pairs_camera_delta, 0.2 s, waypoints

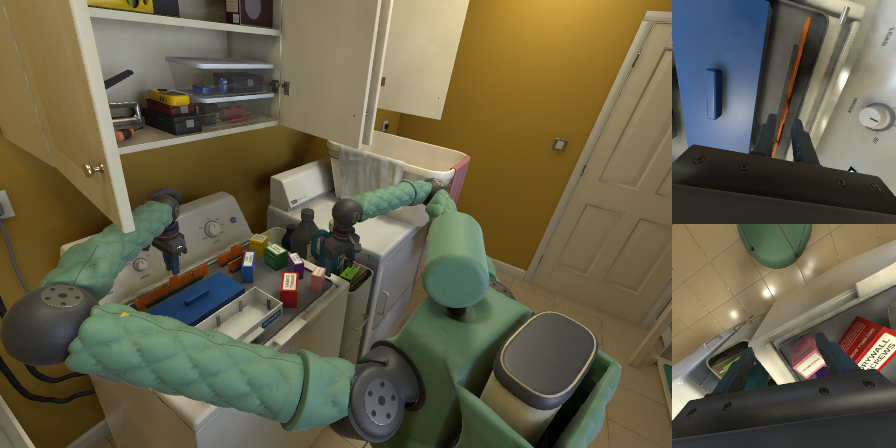R 11 147 1126, -10 87 48, -77 24 -60, 84. L -516 141 1067, -10 87 48, -83 -34 45, 22. Base. Camera 785, 10 -87 -48

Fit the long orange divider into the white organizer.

R: position x=+0 y=+0 z=+0 | L: position x=-5 y=+32 z=+19
